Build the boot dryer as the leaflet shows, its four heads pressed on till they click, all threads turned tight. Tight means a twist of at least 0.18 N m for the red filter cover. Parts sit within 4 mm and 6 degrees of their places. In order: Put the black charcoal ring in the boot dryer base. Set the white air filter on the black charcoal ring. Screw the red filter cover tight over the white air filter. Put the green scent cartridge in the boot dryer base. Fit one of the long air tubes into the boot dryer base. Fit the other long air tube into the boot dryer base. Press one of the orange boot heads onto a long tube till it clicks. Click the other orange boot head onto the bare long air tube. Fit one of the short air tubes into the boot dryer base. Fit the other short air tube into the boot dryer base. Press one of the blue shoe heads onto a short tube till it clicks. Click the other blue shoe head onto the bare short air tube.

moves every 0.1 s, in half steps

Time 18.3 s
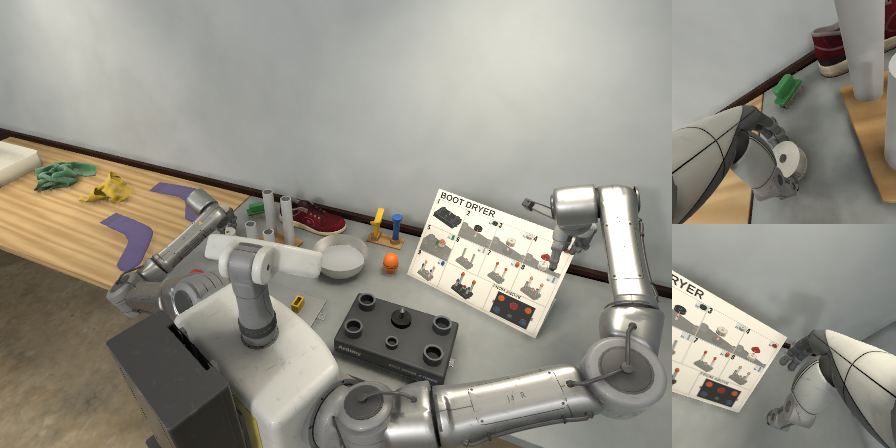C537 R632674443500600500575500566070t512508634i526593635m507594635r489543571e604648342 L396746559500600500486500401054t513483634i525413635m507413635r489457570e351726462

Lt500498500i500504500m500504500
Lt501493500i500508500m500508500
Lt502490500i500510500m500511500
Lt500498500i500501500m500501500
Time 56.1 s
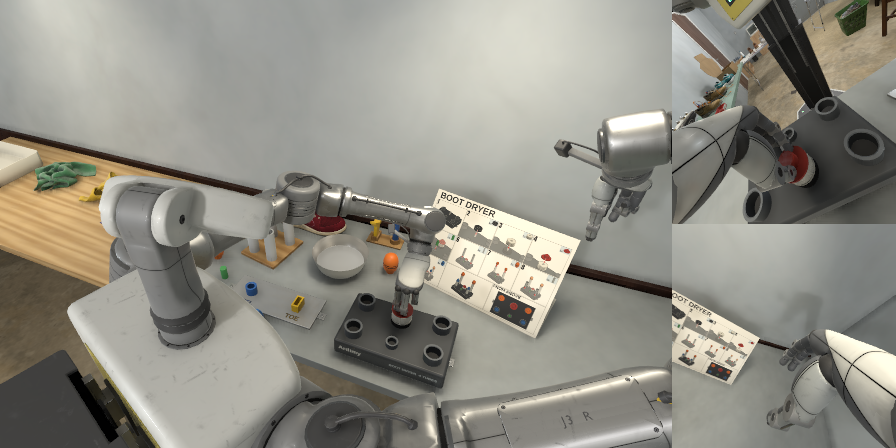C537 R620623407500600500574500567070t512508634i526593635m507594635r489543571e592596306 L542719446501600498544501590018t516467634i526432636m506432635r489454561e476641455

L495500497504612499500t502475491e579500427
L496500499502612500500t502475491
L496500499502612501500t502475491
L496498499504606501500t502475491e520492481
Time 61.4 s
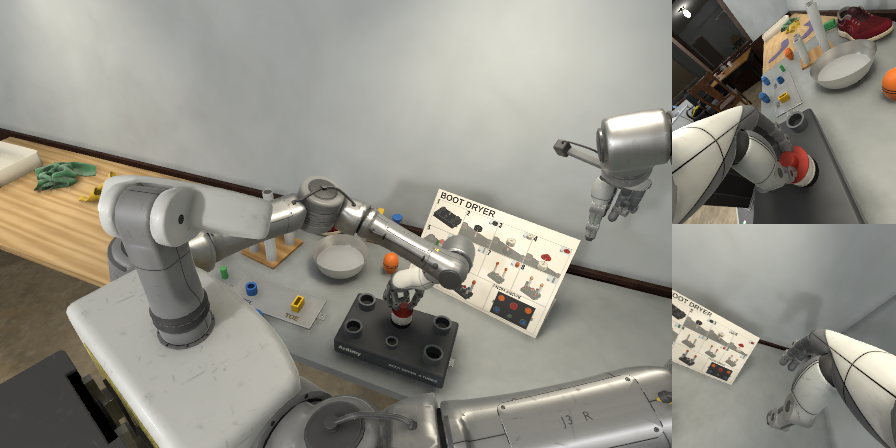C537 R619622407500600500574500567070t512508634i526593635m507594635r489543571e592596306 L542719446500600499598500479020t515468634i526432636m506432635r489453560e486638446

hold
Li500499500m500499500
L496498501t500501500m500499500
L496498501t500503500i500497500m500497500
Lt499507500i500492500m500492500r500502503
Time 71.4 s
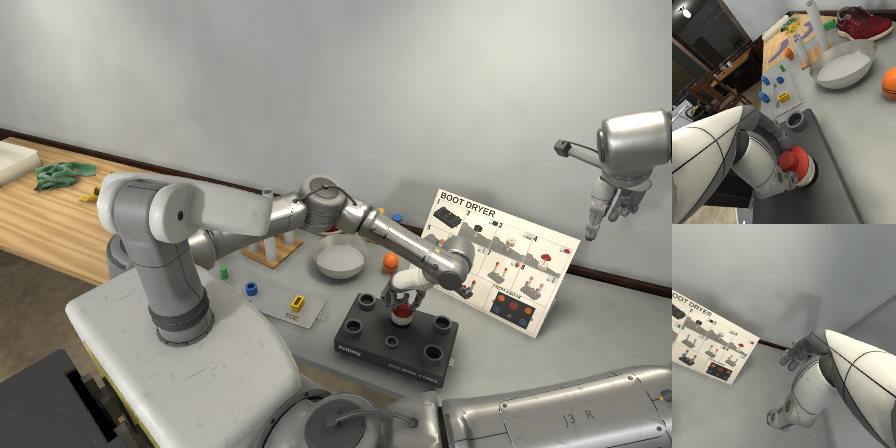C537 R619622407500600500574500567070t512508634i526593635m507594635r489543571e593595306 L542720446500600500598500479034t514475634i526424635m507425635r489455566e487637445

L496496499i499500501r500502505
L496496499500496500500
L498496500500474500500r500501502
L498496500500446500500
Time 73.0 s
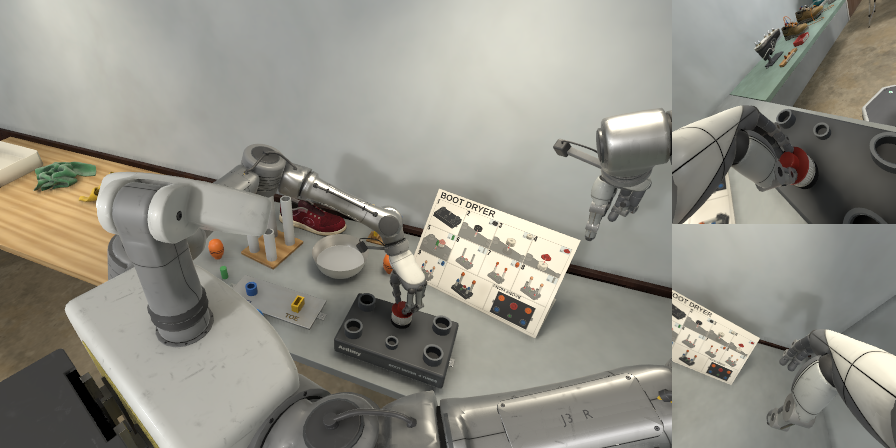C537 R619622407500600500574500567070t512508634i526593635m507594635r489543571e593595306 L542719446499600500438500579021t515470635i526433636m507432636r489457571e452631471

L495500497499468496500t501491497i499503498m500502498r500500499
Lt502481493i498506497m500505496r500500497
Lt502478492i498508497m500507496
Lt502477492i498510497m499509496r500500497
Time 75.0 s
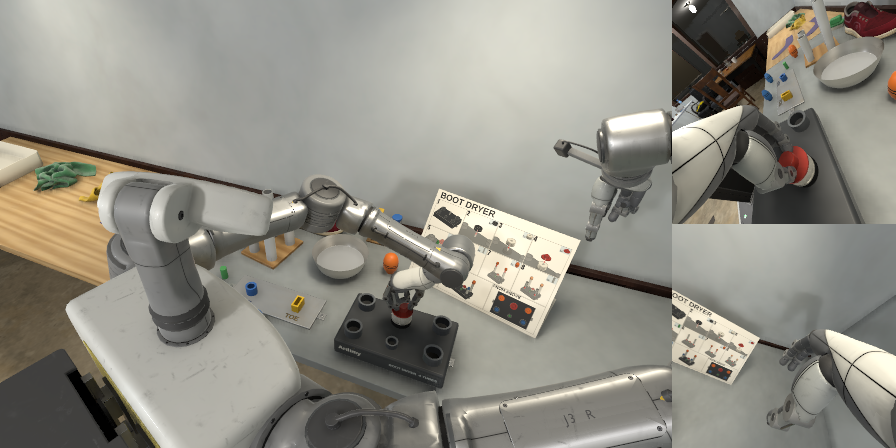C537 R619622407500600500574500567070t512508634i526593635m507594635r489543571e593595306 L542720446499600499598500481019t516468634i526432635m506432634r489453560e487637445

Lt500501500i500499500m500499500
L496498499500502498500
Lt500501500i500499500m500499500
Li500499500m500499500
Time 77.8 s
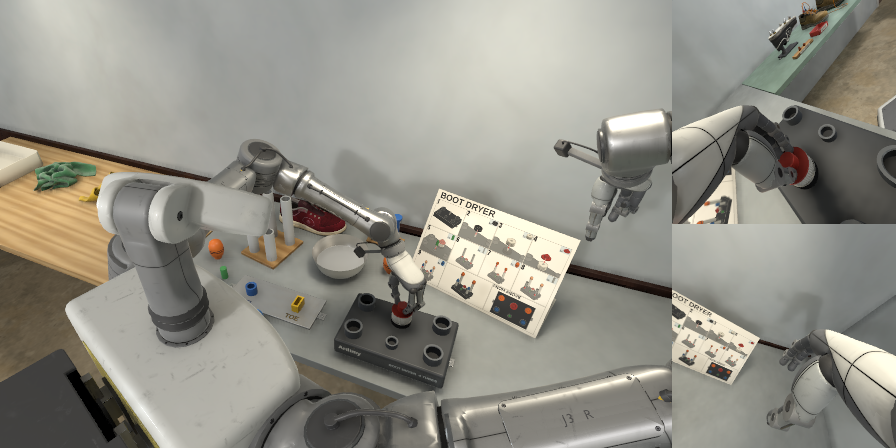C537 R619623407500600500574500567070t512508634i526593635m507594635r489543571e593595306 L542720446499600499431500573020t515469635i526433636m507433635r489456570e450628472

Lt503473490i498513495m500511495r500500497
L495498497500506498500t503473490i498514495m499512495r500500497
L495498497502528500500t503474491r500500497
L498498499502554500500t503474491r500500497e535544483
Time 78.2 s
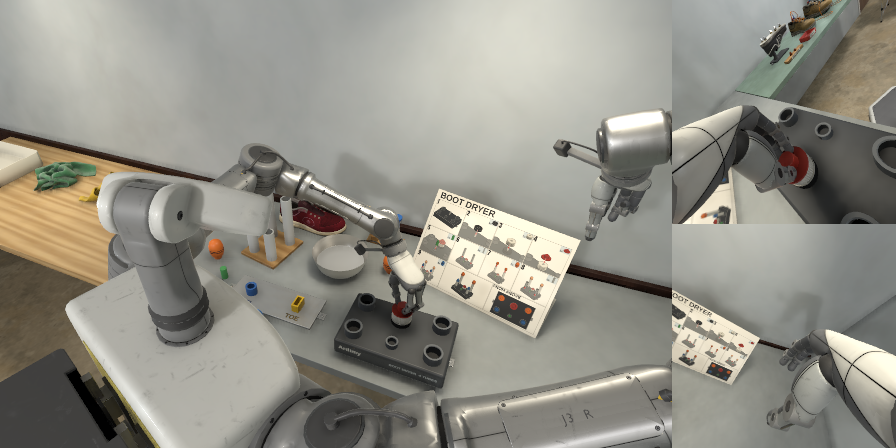C537 R619622407500600500574500567070t512508634i526593635m507594635r489543571e593595306 L542720446500600500443500582018t516468634i526433635m506433635r489456566e450631471

L498500499500582500500t502474491i497515495r500500497
L498498499500602500500t502474491r500499497e591546451
L498500499500610500500t502474491r500499497
L498500499500612500500t502474491e611522423
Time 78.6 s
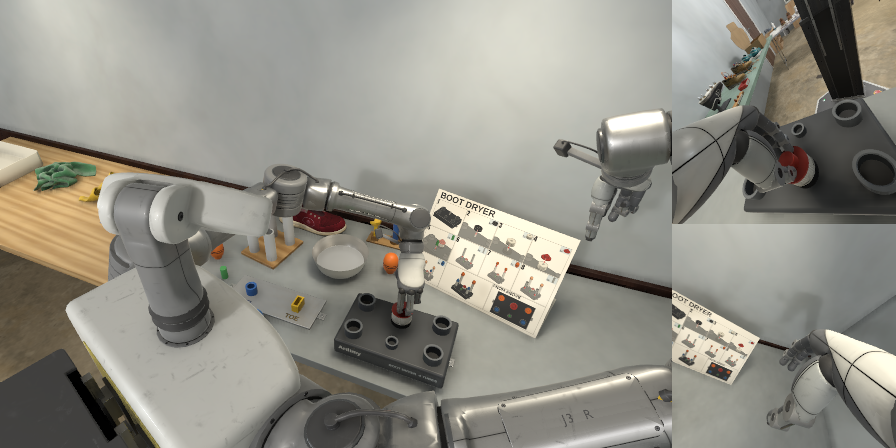C537 R619622407500600500574500567070t512508634i526593635m507594635r489543571e593595306 L542720446501600499514501599018t516468634i526433636m506433635r489455562e465639463

L498498499502612501500t502474491r500499498
L498500499502610501500t502474491
L498500499502612501500t502474491r500499499e578506423
L498498499502612500500t502474491r500499499
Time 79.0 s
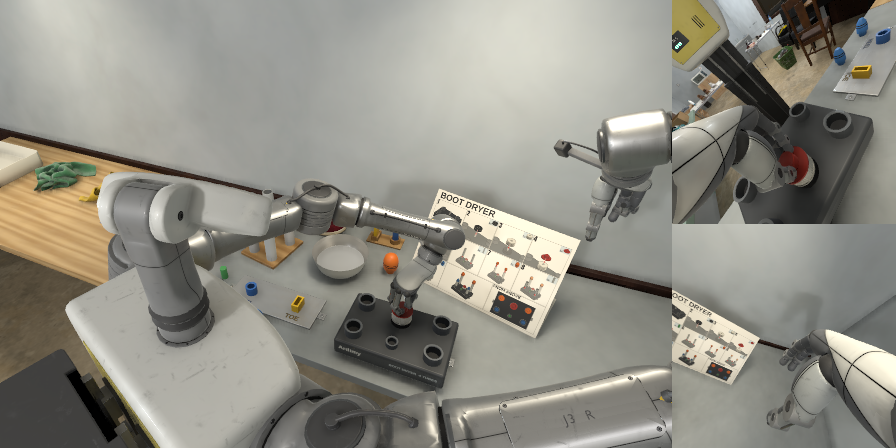C537 R619622407500600500574500567070t512508634i526593635m507594635r489543571e593595306 L542720446500600499583501556018t516468634i526433636m506434635r489454561e483641448

L498498499502612500500t502474491m501511496e537490460
L498500499504606499500t502474491
L498498499504588499500t502474491
L496498499502564500500t501481495i498511497m499508497
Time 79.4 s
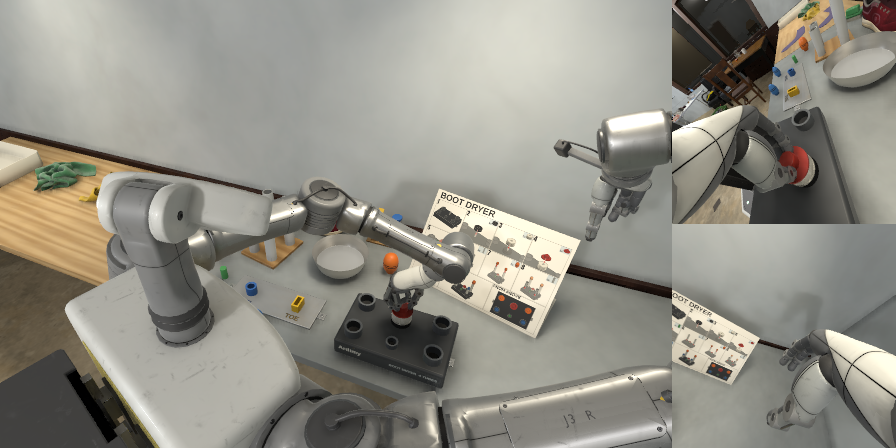C537 R619622407500600500574500567070t512508634i526593635m507594635r489543571e593595306 L542720446500600499599500488018t516468634i526433636m507433635r489454560e487638445

L498500499502534500500t500494499i499503499m499502499
Lt500500499i500499500m499500500
L498498499t500500499m500499500
Lt500501500i500499500m500499500
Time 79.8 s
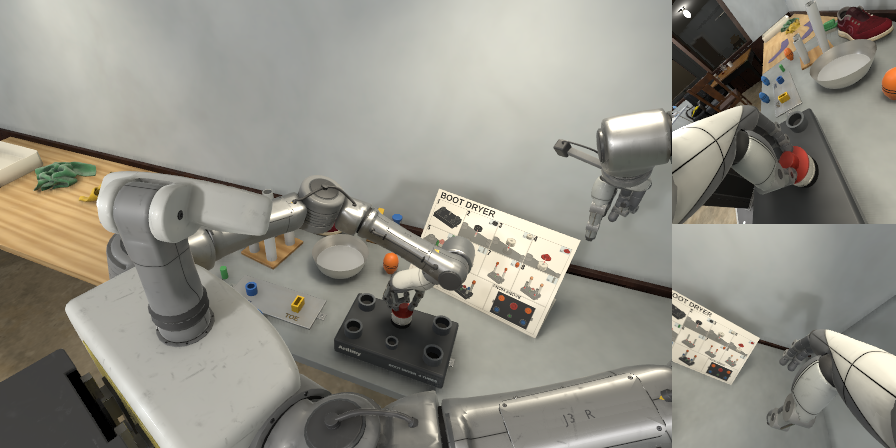C537 R619622407500600500574500567070t512508634i526593635m507594635r489543571e593595306 L542720446500600500598500479023t515470634i526431636m506431636r489454560e487638445

Lm500499500
Lt500503500i500497500m500496500
Lt499506499i499492499m501492499r500501504
Lt499505500r500501506
Lt500502500i500496500m500496500r500501507
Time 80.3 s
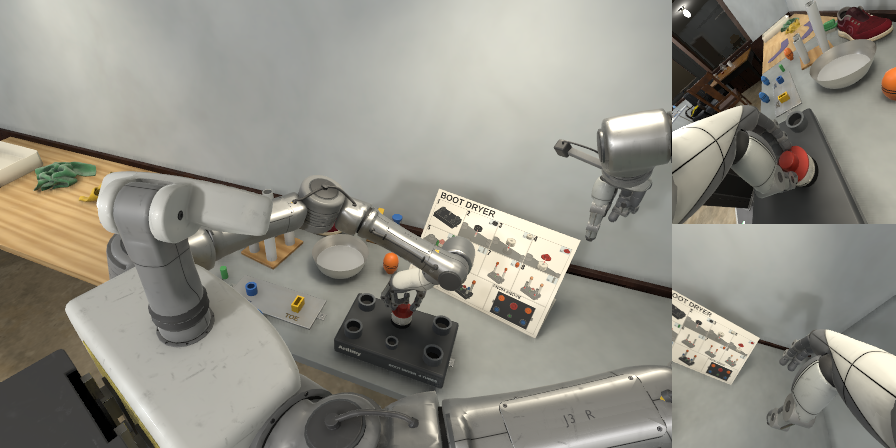C537 R619622407500600500574500567070t512508634i526593635m507594635r489543571e593595306 L542720446500600500598500479035t514475634i525424635m507424635r489455565e487638445

Lr500501506
Li500501500r500501505
L496496501500496500500r500501503
L496496501500474500500r500501502
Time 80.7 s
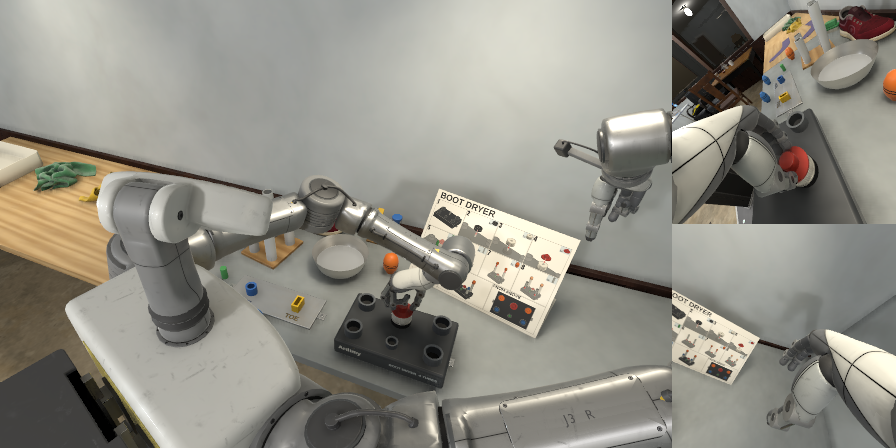C537 R619622407500600500574500567070t512508634i526593635m507594635r489543571e593595306 L542719446500600500599500483034t514475634i526424635m506424635r489456570e487638445

L496496499500448500500e511512487
L496496499500418500500
L498496500500398500500e499518496
L496498501498392500500
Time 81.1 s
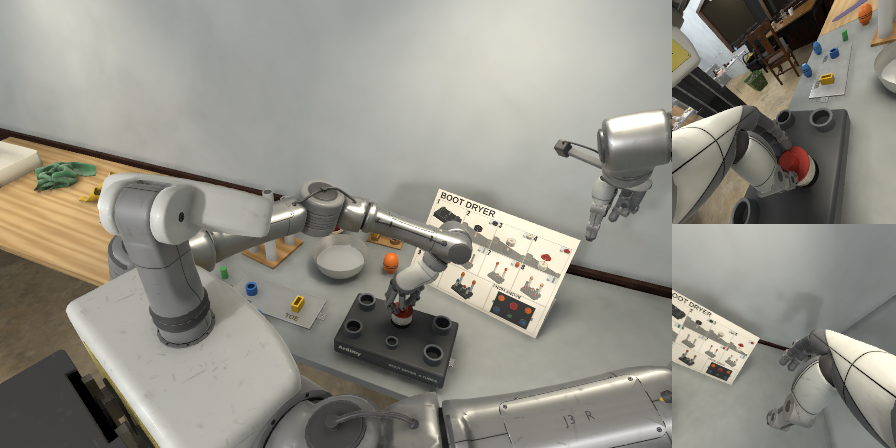C537 R619622407500600500574500567070t512508634i526593635m507594635r489543571e593595306 L542719446500600500589500546034t514475634i525424635m506424635r489457571e487640445

L494498500500390498500e467504535
L494498500500390498500
L494498501498390499500
L496498501498388499500e412498567
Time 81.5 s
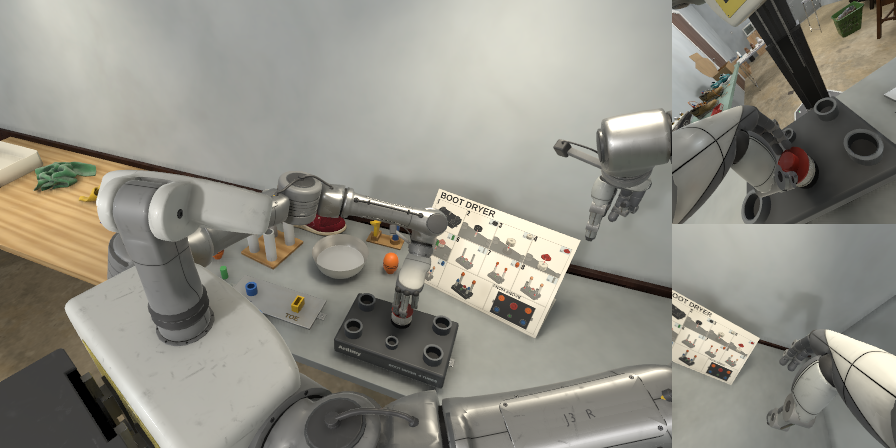C537 R619622407500600500574500567070t512508634i526593635m507594635r489543571e593595306 L542720446499600500526500597034t514475634i525424635m506424635r489457571e474640456

L496496501500388498500t500498500i500501500m500502500
L496498499500388498500t501495500i500505500m500506500e406478560
L494500500498394499500t501492500i500508500m500509500
L496498499497414497500t502490500i500510500m500510500e440464531
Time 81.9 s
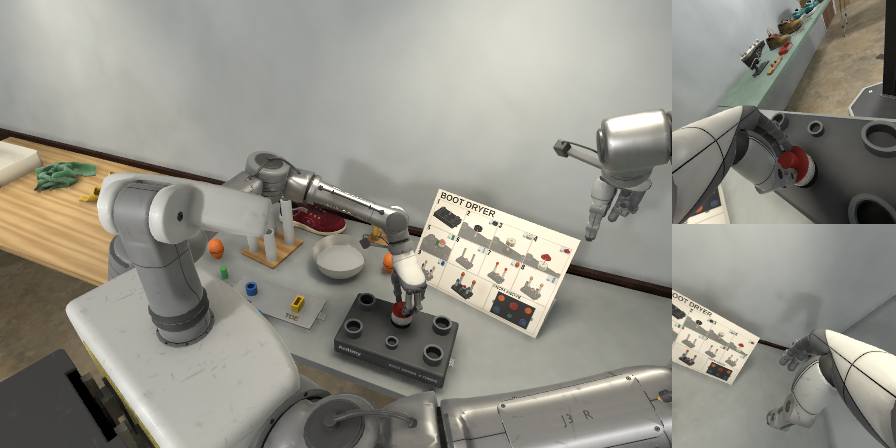C537 R619622407500600500574500567070t512508634i526593635m507594635r489543571e593595306 L542720446498600500448499586023t515469634i526430635m506430636r489457571e454635469

L495498497499438496500t502490500i500510500m500505500
L495500497499468496500t500496498i500501499m500502498
L495500497500490498500t501486495i498504497m500507496r500499497
Lt502476491i498508496m500511494r500500497
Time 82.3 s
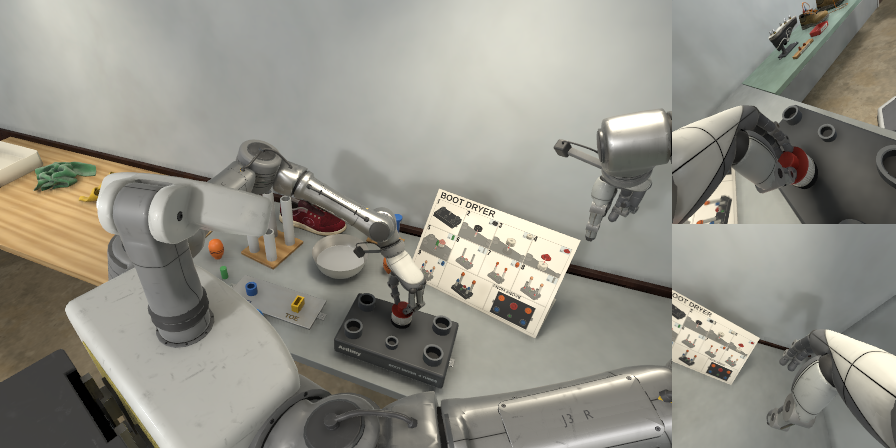C537 R619622407500600500574500567070t512508634i526593635m507594635r489543571e593595306 L542720446499600499431500573020t516468634i525432635m506432635r489456570e449629472

Lt502476491i498510497r500500497
L497498497500506498500t502474490i498512496m500513494r500500497
L497498497500528500500t503472489i498513496m499514494r500500497
L498498499502554500500t503471489r500500497
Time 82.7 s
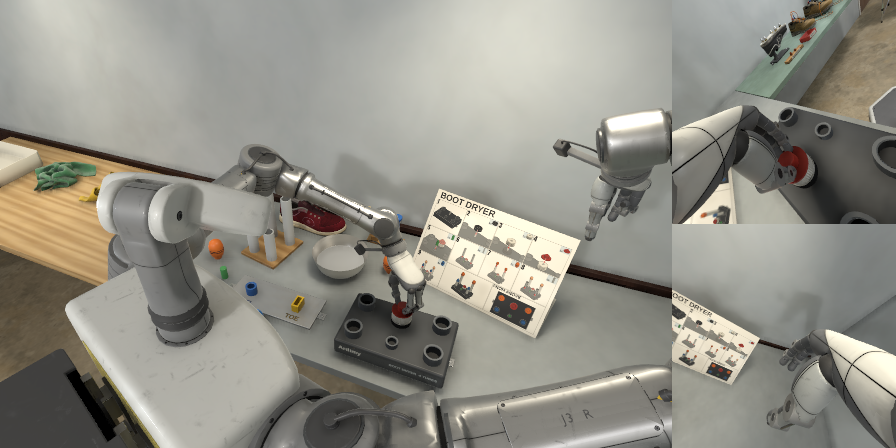C537 R619622407500600500574500567070t512508634i526593635m507594635r489543571e593595306 L542720446500600500442500582018t516467633i526432635m506432635r489456566e450631472

L498498499500582500500t503471489r500499497e564548468
L498498499500602500500t503471489r500499497
L499500496500610500500t502472489i498514495r500499497e605532435
L497498497500612500500t502472489
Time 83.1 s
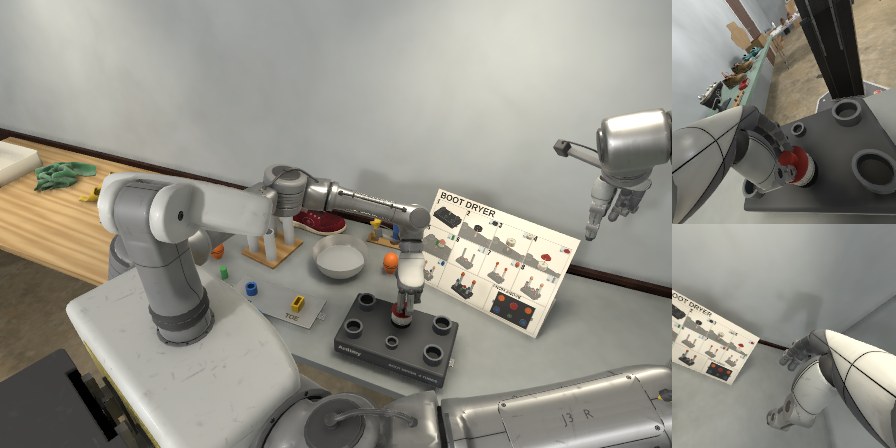C537 R619622407500600500574500567070t512508634i526593635m507594635r489543571e593595306 L542720446501600499514501599018t516467633i526432635m506432635r489455562e465639463

L497498497500612502500t502472489r500499498
L497498497502612501500t502472489e597508416
L497498497502612500500t502472488r499499499
L495498497502612500500t502472488r499499499e558500442
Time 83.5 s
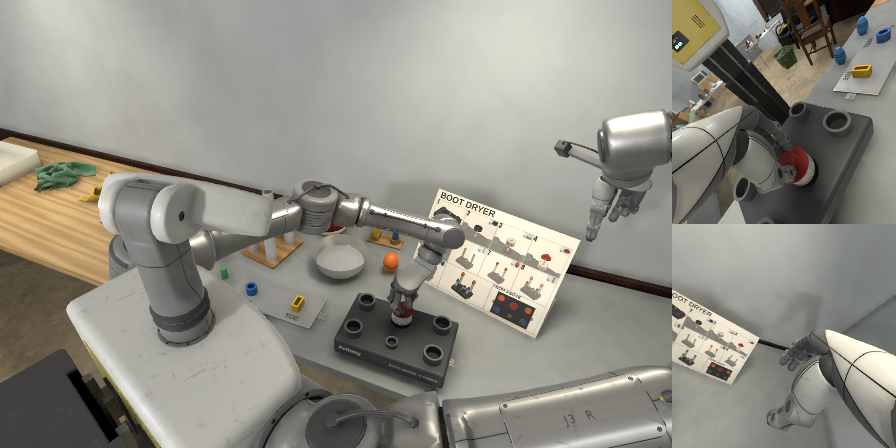C537 R620623407500600500574500567070t512508634i526593635m507594635r489543571e593595306 L542720446501600498582500557018t516467633i526432635m506433635r489454560e483641449

L495498497504612501500t502471488
L495498497504610501500t502471488e523488476
L496498499502590500500t502471489
L494498500502566500500t502472489i497514495m501511495
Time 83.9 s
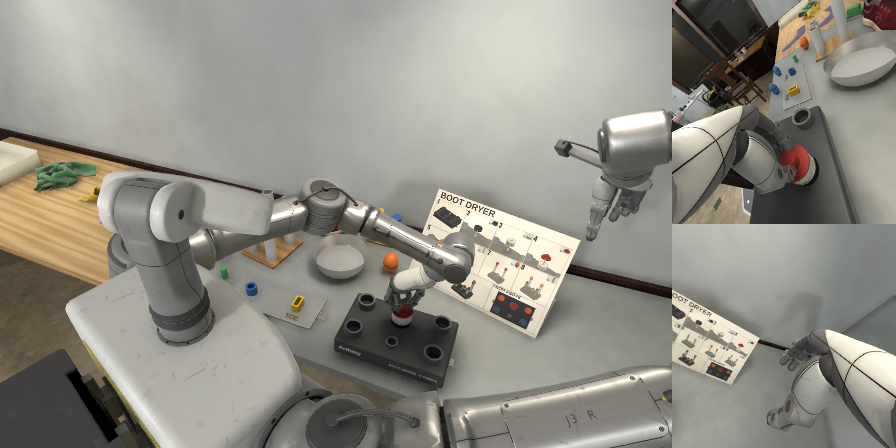C537 R619622407500600500574500567070t512508634i526593635m507594635r489543571e593595306 L542720445500600499599500489017t516466633i526431635m505436634r488454560e487638445

L495498503502536500500t502472489i497516494
Lt502472489m501508496
Lt502472489
Lt502472489
L496498501500500500500t501472489
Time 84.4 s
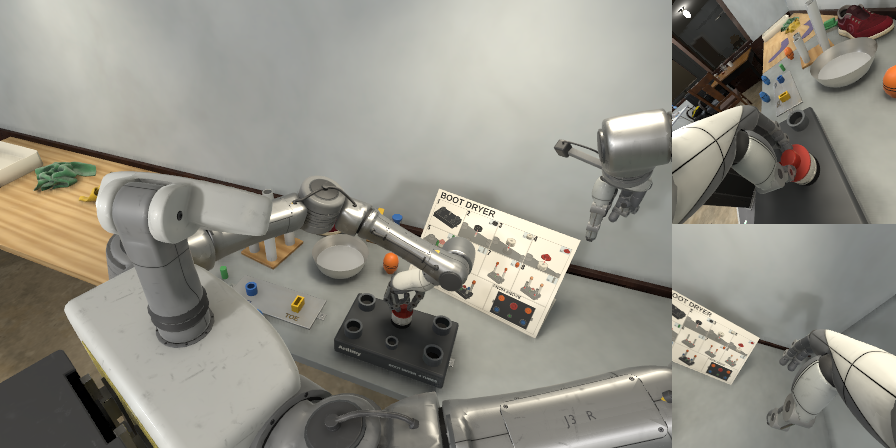C537 R619622407500600500574500567070t512508634i526593635m507594635r489543571e593595306 L542720445500600499598500479016t516466633i526430635m506436634r488454560e487638445

Lt501472489i497517494
Lt501473489
Lt501473489m500507497
L496498499500500500500t501473489
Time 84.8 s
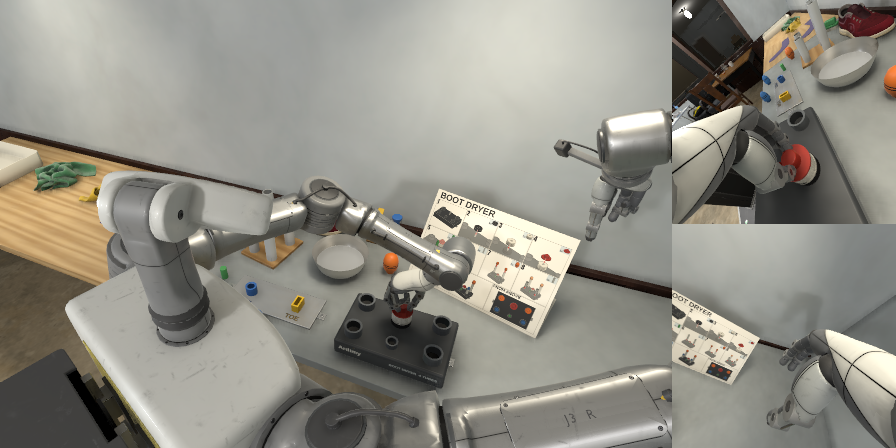C537 R619622407500600500574500567070t512508634i526593635m507594635r489543571e593595306 L542720445499600498598500480016t516466633i526430635m506437634r488454560e487638445

Lt501473489
Lt501473489
Lt501473489
Lt501475491i498516495m500506497
L497498503t500489497i499507498m500503499
L496498507503502497500t500501500i499500500m500499500e505494497
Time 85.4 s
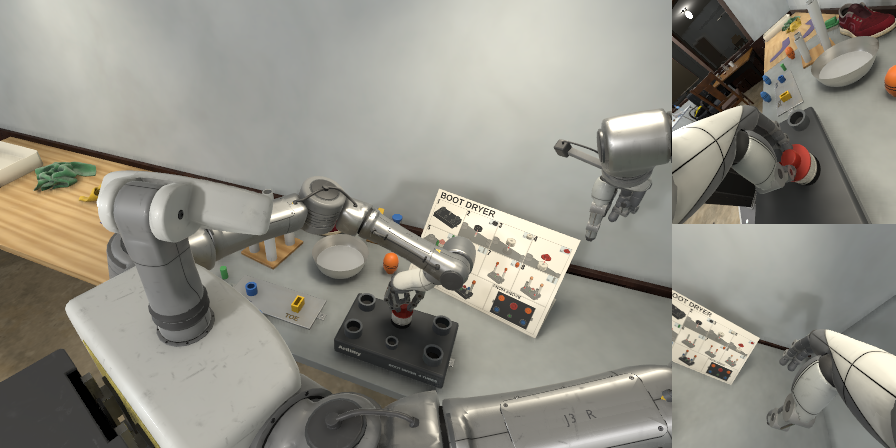C537 R619622407500600500574500567070t512508634i526593635m507594635r489543571e593595306 L542720445499600498598500480017t516466633i526430635m506436634r488454560e487638445

Li500499500e505490497
L496498507502502500500i500499500
Lt500499500i500499500m500499500
Lt500500499i500498500m500498500
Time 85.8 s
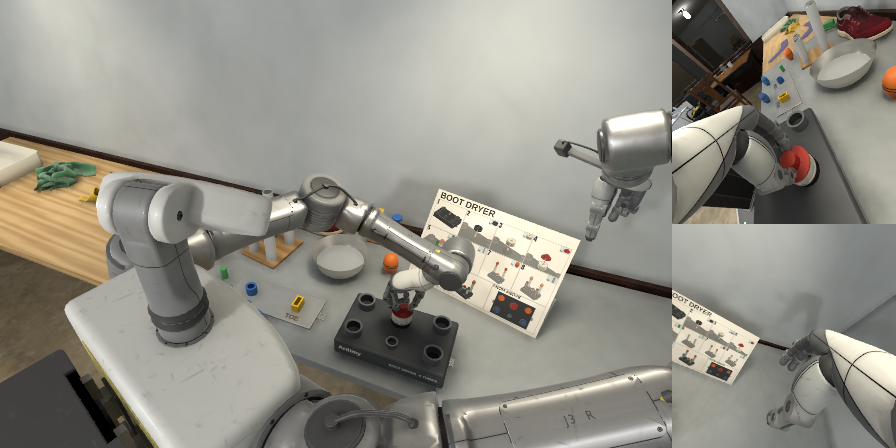C537 R619622407500600500574500567070t512508634i526593635m507594635r489543571e593595306 L542720445499600499598500479022t515469634i526428635m506434635r488454560e487636445

Lt499504500i500494500m500493500r500501502
Lt499505500i500495500m501489500r500501505
Lt499505500i500497500m501490500r501503507
Lt500502501i500501500m501496501r501502507
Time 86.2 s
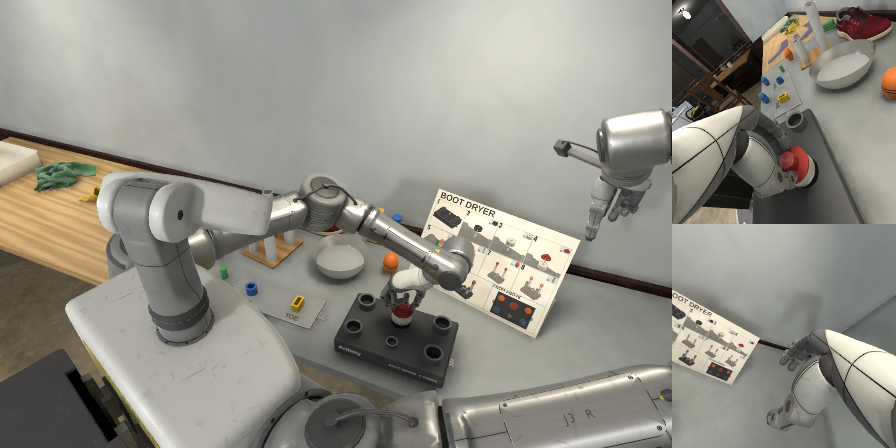C537 R619622407500600500574500567070t512508634i526593635m507594635r489543571e593595306 L542720446500600499598500479035t515474633i526423635m507423635r489456566e487636445

Li500501500r500501506
Lr500500504e506498492
L498496499500486500500
L498494499500466500500
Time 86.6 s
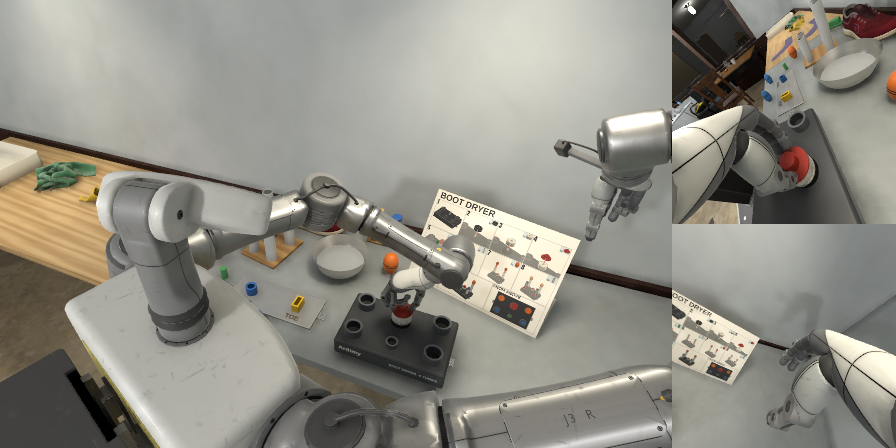C537 R619622407500600500574500567070t512508634i526593635m507594635r489543571e593595306 L542719446500600500599500486034t514474634i526424635m507424635r489456571e488636445

L496496499500438500500r500500501e507514488
L496498501500408500500
L496498501500394500500e494516501
L496500501500392500500t500499500m500501500
